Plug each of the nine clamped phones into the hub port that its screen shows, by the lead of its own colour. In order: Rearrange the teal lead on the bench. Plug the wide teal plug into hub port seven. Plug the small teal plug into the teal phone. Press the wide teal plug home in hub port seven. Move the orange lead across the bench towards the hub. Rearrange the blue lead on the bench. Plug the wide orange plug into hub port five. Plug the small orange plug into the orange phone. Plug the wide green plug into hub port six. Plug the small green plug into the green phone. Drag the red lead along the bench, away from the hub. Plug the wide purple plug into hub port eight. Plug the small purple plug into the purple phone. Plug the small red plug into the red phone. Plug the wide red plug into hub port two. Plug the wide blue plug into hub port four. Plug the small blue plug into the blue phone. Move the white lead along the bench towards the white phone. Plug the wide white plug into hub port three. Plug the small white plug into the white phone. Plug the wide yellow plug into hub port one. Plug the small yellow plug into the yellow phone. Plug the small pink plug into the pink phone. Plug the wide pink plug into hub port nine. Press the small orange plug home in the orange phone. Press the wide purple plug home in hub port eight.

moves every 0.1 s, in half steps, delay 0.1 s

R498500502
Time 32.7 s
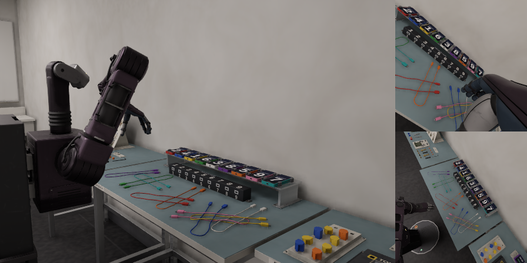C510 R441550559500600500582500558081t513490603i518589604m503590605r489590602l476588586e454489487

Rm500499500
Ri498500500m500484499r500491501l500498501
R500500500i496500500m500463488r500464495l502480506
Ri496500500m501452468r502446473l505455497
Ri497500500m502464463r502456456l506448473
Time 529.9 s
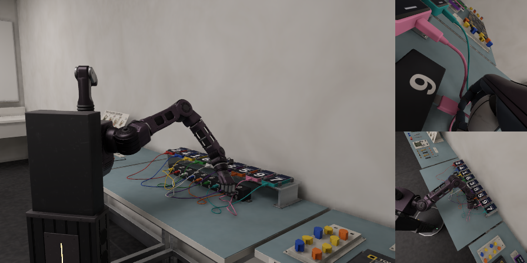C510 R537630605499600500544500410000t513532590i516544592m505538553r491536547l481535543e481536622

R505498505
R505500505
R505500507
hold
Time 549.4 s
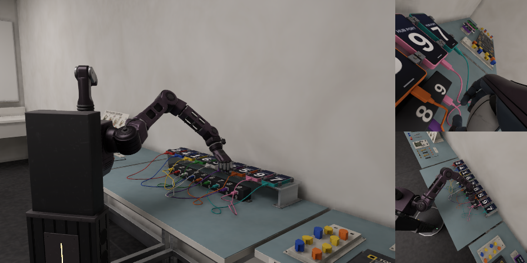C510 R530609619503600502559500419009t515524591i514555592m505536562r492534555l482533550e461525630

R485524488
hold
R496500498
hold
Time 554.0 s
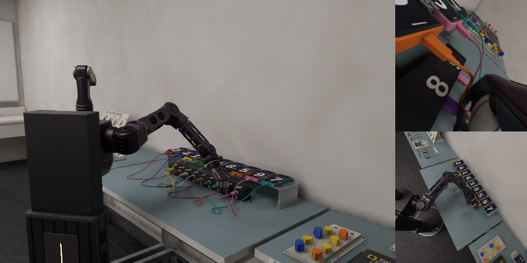C510 R530630619500600500561500420000t511532590i516544593m506537555r492535549l482534544e467540633

R508498517t506518488i505482485
hold
R508500517t506519487i505480484m500500499l500500499
hold
Rt506520486i505480483r500501499
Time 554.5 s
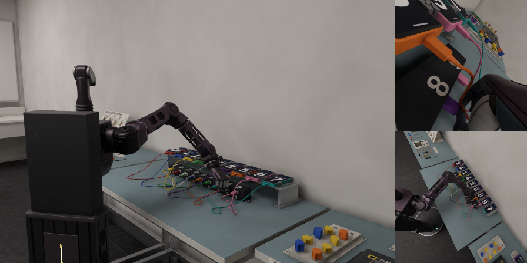C510 R530630619500600500560500420000t512532590i516544593m506537554r492535548l482534544e466540633

Ri505479482
Rt506521485
Ri506478481m500500499l500501500
R508500513t507522484
R505500509
R502500502
R498500498
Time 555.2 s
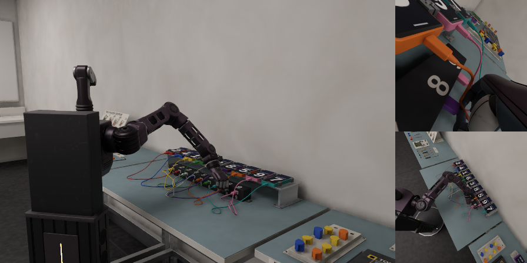C510 R530630619500600501561500421000t512532590i516544593m506537553r492536548l481535543e466540633

R495498495
R493498495
R491498495t505521485i505480482r499500499l501500499
Rt504518489i504482486m500501499
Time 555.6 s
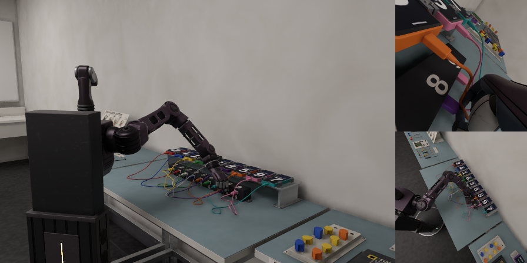C510 R529630619500600501561501421000t513532591i516544593m506537553r492536548l481535543e465539634

Rt504519487i505481484
Rt505521485i505479482
Rt505522483i506479480
hold
hold
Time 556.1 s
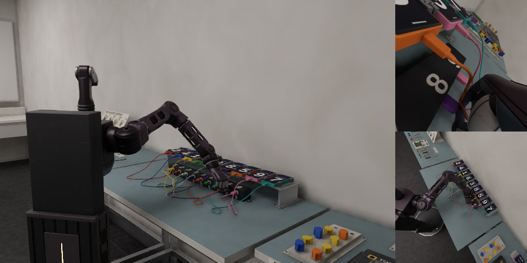C510 R529630619500600501561501421000t514532590i516544592m506538552r491536547l482535542e465539634

R497498496t504520486i505481483m500500501r500500501l500500501
R498498498t502509493i502493492m500499504
R500498498t501495499i499508498m500498507r500499504l501498504
Rt501489501i499513499m500499506r500498505l501498506
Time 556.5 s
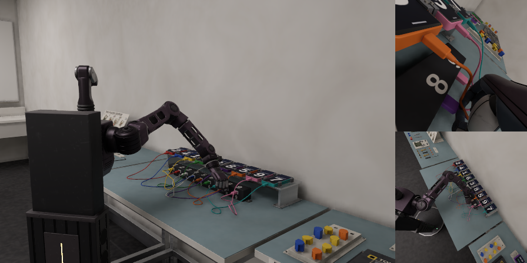C510 R529630619500600500561501421000t514532589i516545591m506537556r491536548l482535544e465539633

Rt501488502i498514500r500499504
R498498500t501489502i499509501m500500502
R496484498t500496500i499503501m500500504r500500502
R496468498t500500499i500499500l500500501
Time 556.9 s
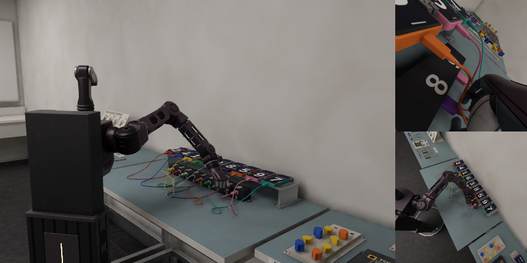C510 R529629619500600501561501421016t515519591i514558591m506536560r491535553l482533549e465538633

R495458495t499502499i500499500r500500502
R495452495
R495452495t500501500r500500501
R493456495r500499501
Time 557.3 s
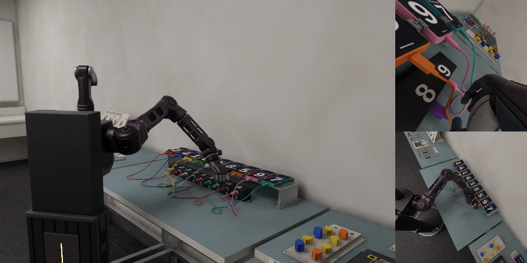C510 R529620618500600501561501421013t514521590i514557591m506537563r491535555l482533550e463531632

R493464495
R495472495
R496484498
hold
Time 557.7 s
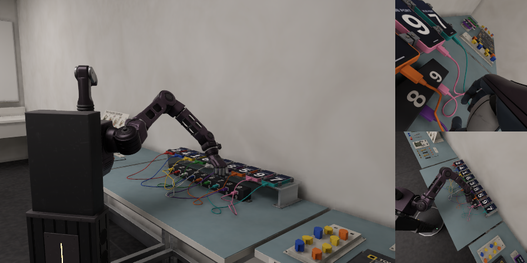C510 R528614617500600501561501421013t514522590i514557591m506537563r491534555l482533550e461526630

hold
R482476486t499494500i499506500
R463456469t498489500i499510500
R443458453
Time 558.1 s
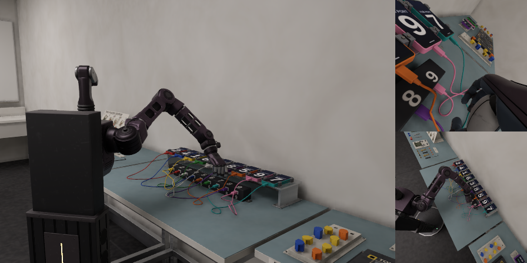C510 R525609614500600501561501421020t514517591i514562592m506537563r491534555l482533550e458521629

R434474444
R440484448t500498500
R451488458
R471494474
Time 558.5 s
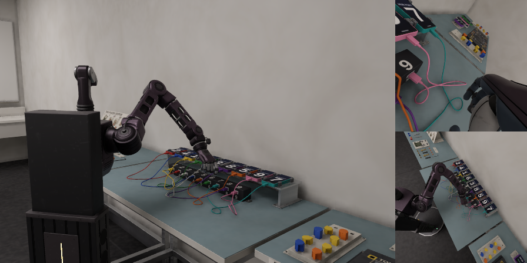C510 R512605604500600501561501421029t513511591i513567591m506537563r491534555l482533550e450513627

hold
hold
hold
hold
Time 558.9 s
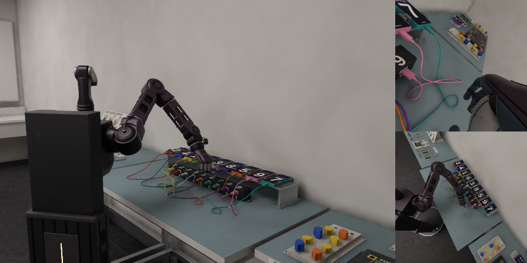C510 R511605603500600501561501421029t513511591i513567591m506537563r491534555l482533550e449513626

hold
R498498500
hold
hold
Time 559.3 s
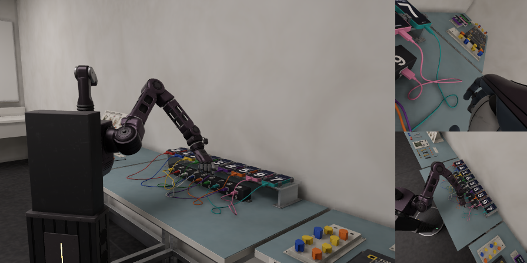C510 R511605603500600501561501421029t513511591i513567591m506537563r491534555l482533550e449513626

hold
hold
hold
hold
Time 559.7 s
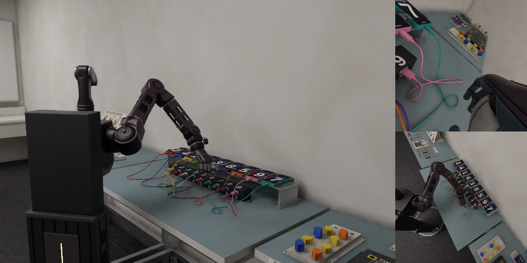C510 R511605603500600501561501421029t513511591i513567591m506537563r491534555l482533550e449513626

done
